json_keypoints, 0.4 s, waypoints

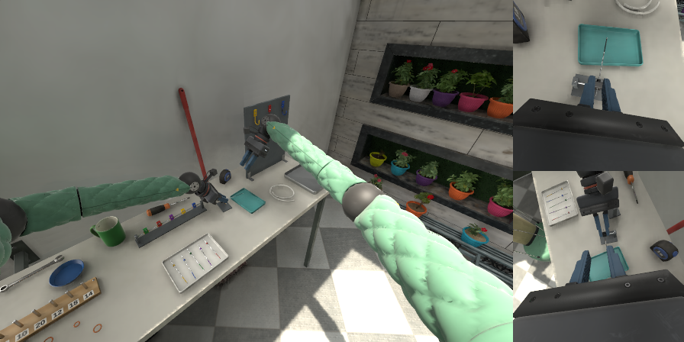R 942 95 216, -39 52 -76, 79 61 1, 30. L 889 192 59, 40 -53 -75, -80 -60 0, 14. Camera 157 9 739, 82 4 -57, 5 -100 0
{"right": {"points": [988.4, 33.4, 307.6, 922.0, 80.3, 215.9, 961.5, 110.4, 216.2]}, "left": {"points": [841.1, 255.7, 149.0, 875.7, 181.9, 59.4, 902.6, 202.3, 59.3]}}

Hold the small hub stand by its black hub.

{"right": {"points": [988.4, 33.3, 307.7, 922.1, 80.2, 216.0, 961.5, 110.3, 216.2]}, "left": {"points": [841.7, 256.0, 149.1, 869.8, 177.2, 59.5, 909.4, 207.2, 59.3]}}
